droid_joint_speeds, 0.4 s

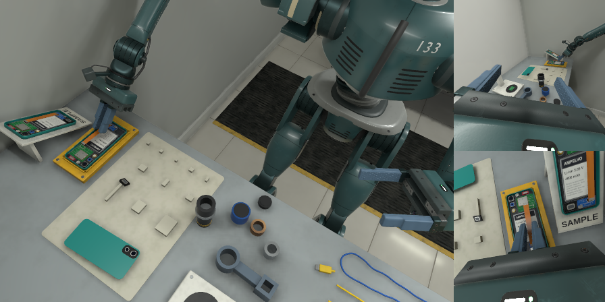R joints 54 92 -82 99 -109 24 23, 456 -534 51, 64 -4 -77, -6 -100 0, 11. L joints 9 12 8 137 -103 74 -50, 402 102 277, 49 -87 -7, -83 -44 -36, 110. Torso joints 379. Base. Camera 808 -13 773, -54 -24 -81, -53 84 11

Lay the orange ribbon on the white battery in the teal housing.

[-0.03, -0.01, -0.01, -0.13, 0.40, -0.08, -0.48, 0.92, 0.00, 0.00, 0.00, 0.00, 0.00, 0.00, 0.00, 0.00, 0.000, 0.000, 0.000, 0.000]
